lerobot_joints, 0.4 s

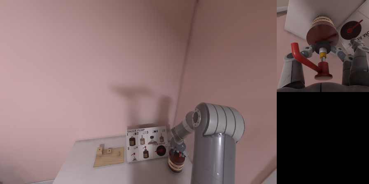R joints 22 27 8 120 -40 26 -35, 555 -175 209, 18 -20 -96, 74 67 0, 44, tips 0 -35 176, 30 95 176, 0 32 178, -30 101 174. Torso joints 873. Base. Camera 35 156 979, 92 0 -39, 0 -100 0
{"j1.pos": 22.3, "j2.pos": 27.3, "j3.pos": 8.3, "j4.pos": 120.2, "j5.pos": -39.8, "j6.pos": 26.1, "j7.pos": -34.5, "grip.pos": 29, "thumb_x.pos": 0.0, "thumb_y.pos": -34.7, "thumb_z.pos": 175.5, "index_x.pos": 30.3, "index_y.pos": 95.1, "index_z.pos": 176.1, "middle_x.pos": 0.0, "middle_y.pos": 32.2, "middle_z.pos": 178.3, "ring_x.pos": -30.3, "ring_y.pos": 101.1, "ring_z.pos": 173.9, "t1.pos": 873.2, "forward.pos": 0.0, "left.pos": 0.0, "turn_left.pos": 0.0}

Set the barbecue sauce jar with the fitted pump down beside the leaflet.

{"j1.pos": 22.7, "j2.pos": 26.1, "j3.pos": 8.9, "j4.pos": 120.5, "j5.pos": -39.5, "j6.pos": 27.0, "j7.pos": -35.3, "grip.pos": 19, "thumb_x.pos": 0.0, "thumb_y.pos": -5.2, "thumb_z.pos": 164.5, "index_x.pos": 30.3, "index_y.pos": 94.2, "index_z.pos": 176.1, "middle_x.pos": 0.0, "middle_y.pos": -12.4, "middle_z.pos": 158.3, "ring_x.pos": -30.3, "ring_y.pos": 99.3, "ring_z.pos": 174.8, "t1.pos": 874.0, "forward.pos": 0.0, "left.pos": 0.0, "turn_left.pos": 0.0}
